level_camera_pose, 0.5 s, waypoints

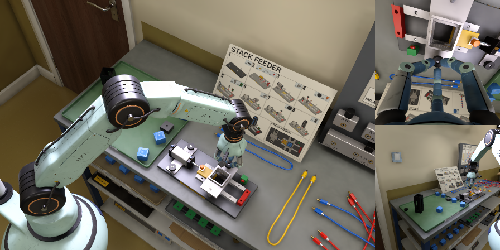R 139 1111 681, 0 100 0, -58 0 82, 15, tips 0 -15 146, 13 8 146, -13 8 147. Base. Camera 2104, 0 80 60, 100 1 0
R535778420500600500442500582015t500500500i500500500m500500500 B500500500

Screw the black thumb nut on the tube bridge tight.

R535781420500600500434500575015i500500501m500499500
